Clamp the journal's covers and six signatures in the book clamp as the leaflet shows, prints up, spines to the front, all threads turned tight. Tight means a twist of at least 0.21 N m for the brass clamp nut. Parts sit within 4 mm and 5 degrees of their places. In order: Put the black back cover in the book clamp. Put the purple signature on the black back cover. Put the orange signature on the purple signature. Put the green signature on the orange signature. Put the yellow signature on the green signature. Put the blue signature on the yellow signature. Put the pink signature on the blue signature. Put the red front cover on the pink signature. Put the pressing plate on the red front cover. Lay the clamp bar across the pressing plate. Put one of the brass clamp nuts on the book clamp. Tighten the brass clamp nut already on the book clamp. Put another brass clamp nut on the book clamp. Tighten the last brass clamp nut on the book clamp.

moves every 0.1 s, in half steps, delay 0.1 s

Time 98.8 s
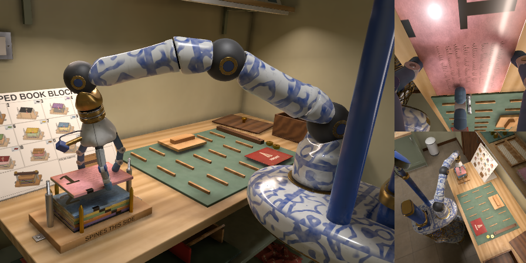C517 R450591452520596518479486597095t500433647i573542644m487508647e517516449

R500530497
R500538497
R501538499
R500534500
R501528501
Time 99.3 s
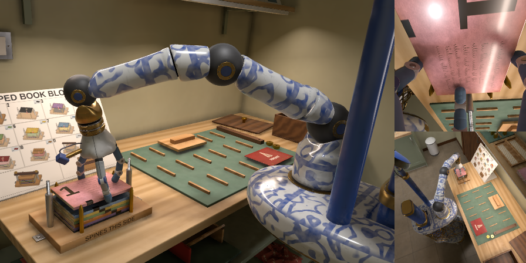C517 R450600452520596518479486597095t500433647i573542644m487508647e515519448

R501516501
R500504500
R500500500
hold
Rt500495500i504502498
Rt500498501i506504496
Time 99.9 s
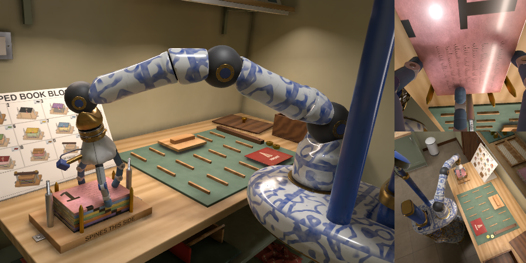C517 R450602452520596518479486597096t500432647i574542644m487508647e515519448

Rt500500501i508505495
Rt500500501i505503497
Rt500497500i500500501
Rt500496500i497498502
R500500500t500495499i496498503
Rt500495499
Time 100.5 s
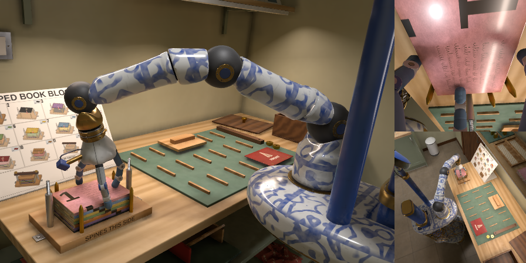C517 R450602452520596518479486597103t500428648i579545641m487508647e515520448

Rt500496499i497499502
Rt500497500i498499502
Rt500497500
Rt500497500i500500501
Rt500496499
R500496500t500492497
R500474500t500492497
